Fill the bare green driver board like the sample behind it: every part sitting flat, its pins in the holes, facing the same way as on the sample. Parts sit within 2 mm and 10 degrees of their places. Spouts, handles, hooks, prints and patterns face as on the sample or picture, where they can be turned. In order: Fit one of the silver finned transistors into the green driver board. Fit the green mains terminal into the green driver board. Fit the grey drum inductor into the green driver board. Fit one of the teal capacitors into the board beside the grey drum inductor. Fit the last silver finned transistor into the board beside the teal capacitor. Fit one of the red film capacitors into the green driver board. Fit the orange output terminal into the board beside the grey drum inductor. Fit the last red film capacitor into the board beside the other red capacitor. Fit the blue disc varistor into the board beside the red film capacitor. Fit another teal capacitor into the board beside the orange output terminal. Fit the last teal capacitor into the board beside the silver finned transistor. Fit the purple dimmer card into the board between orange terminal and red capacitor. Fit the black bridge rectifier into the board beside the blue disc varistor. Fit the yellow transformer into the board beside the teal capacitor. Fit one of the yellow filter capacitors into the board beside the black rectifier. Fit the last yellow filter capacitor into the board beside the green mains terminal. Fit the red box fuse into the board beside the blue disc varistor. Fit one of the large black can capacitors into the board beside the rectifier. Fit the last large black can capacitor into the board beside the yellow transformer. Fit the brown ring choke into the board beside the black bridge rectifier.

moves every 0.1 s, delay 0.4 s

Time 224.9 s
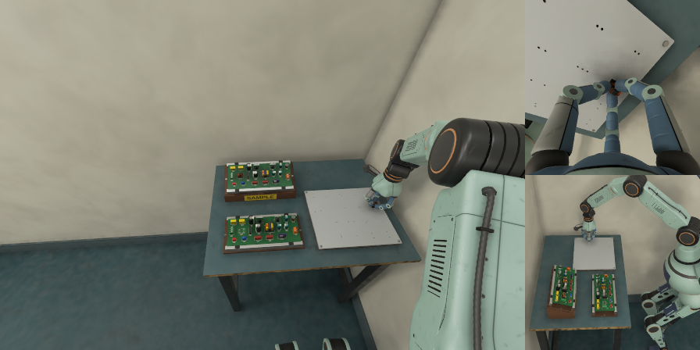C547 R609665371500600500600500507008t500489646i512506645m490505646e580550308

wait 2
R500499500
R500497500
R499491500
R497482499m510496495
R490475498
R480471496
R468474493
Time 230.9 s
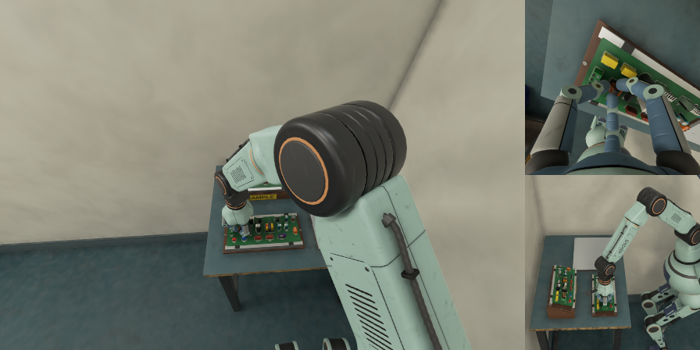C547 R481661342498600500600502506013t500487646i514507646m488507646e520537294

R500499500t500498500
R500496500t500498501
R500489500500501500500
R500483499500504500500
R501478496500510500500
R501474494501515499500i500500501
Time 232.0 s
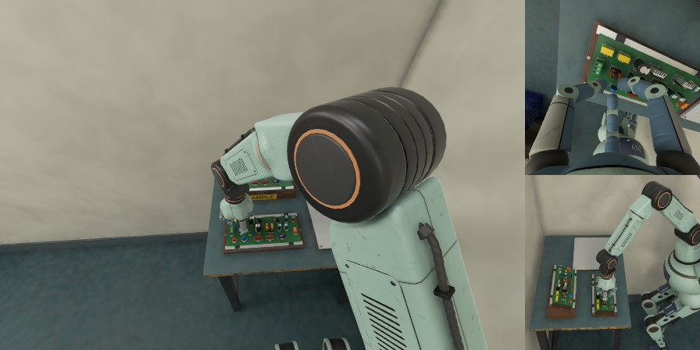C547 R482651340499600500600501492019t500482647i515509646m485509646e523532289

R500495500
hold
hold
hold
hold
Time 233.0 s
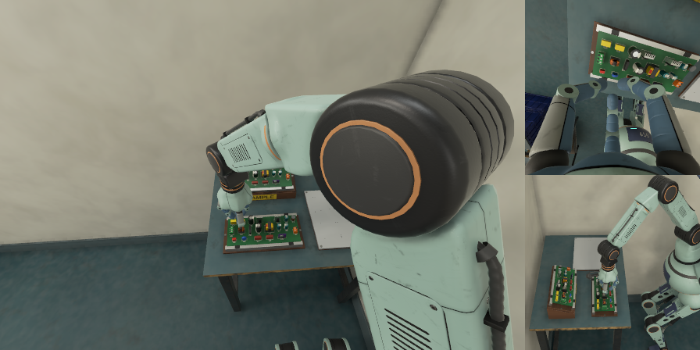C547 R482638339499600501598501480019t500482647i515509647m485509646e527526283

hold
hold
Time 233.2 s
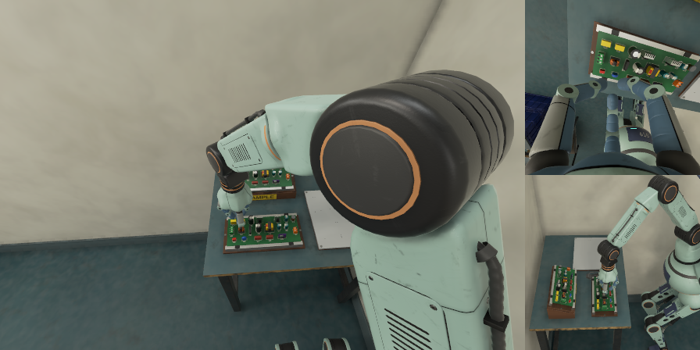C547 R482638339499600501598501480019t500482647i515509647m485509646e527526283

hold
hold
hold
hold
hold
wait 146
done
